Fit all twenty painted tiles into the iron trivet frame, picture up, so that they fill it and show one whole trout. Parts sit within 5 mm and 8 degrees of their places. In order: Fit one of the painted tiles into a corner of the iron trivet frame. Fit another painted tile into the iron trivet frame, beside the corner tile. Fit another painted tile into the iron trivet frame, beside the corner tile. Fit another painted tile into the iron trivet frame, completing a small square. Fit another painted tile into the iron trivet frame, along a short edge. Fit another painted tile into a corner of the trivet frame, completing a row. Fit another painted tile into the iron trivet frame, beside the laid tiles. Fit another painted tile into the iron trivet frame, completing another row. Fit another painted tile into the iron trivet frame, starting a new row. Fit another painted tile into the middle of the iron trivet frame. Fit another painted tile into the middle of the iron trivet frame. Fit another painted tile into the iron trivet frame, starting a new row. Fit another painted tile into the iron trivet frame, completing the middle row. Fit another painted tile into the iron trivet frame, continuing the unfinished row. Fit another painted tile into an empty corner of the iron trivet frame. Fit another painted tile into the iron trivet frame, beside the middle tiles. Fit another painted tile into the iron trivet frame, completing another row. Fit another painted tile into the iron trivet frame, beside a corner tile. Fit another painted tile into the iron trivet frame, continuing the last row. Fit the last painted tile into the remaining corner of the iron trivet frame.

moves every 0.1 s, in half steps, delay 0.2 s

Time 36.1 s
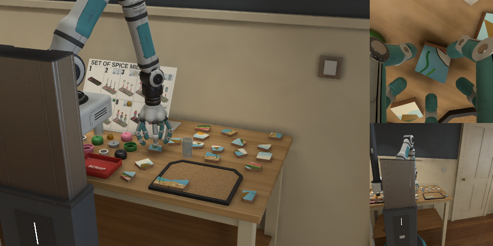C523 R468681635500600499573500431068t500459647i540487646m525534646r475534646l459487647e443522615

R500526500t500506500i496501500m497497500r503497500l505502500
Rt500506500i496501500m497497500r502496500l505502500
Rt500505500i496501500m498496500r502496500l505502500
Rt500506500i496501500m498496500r502496500l505502500
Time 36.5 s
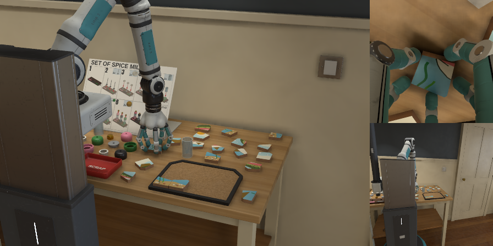C523 R468687635500600499573500431056t500467647i536488646m522530646r478530646l466489647e447526619

Rt500501500i496502500m500499500r503496500l505502500
Rt500502499i498501499m499498499r502498499l502501499
Rt500505497i493502497m495494497r504495497l506502497
Rt500509496i489504495m492490495r507491495l510503495
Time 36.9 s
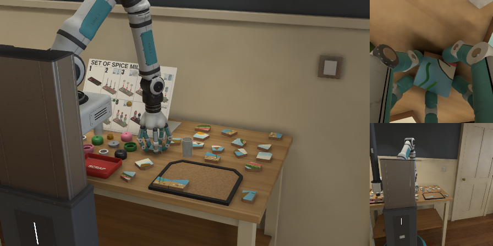C523 R468687635500600499573500431052t500469647i534489647m521529647r479528647l469490647e447526619

Rt500509496i488504495m492489495r508490495l511504495
Rt500508497r508491496l509504496
R501496497
R501488497i489504496l508505497
R499476496m492489496
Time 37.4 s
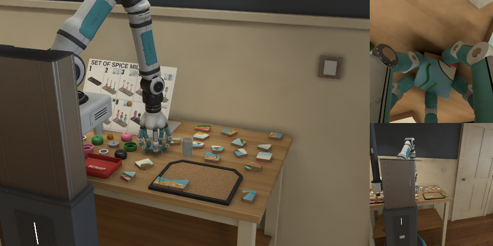C523 R468687635500600499573500431049t500471646i533490646m521529646r480527646l471490645e447526619

R504460481498502501500
R511450459497504502500
R519464432496508505500
R526484410495510506500
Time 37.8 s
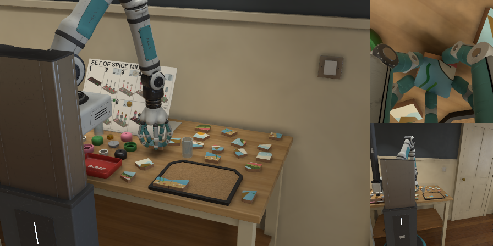C523 R469679631499600498572499430049t500472646i533490646m521529646r480527646l471490645e443520612

R531494396492510506500
R533496393492510506500r509491496l507505497
R532498391492512506500
R532502391492512506500
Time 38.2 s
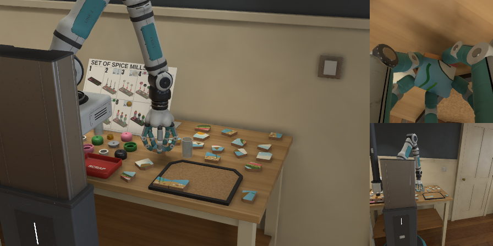C523 R475677609494600494566500425049t500472646i533490646m521529646r480527646l471490645e447519600

R529504398490510507500
R527506409491508504500
R521508432492506503500
R512508458494504502500
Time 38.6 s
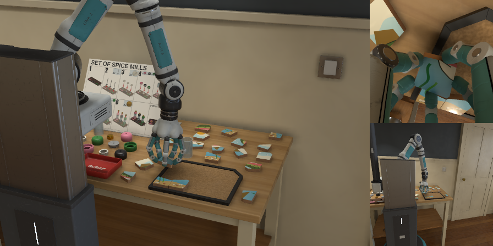C523 R482678586489599490560498420049t500472646i533490646m521529646r480528646l471490645e452521589

R505504482
Rm492489495r509491495l506506497
R500498500
hold
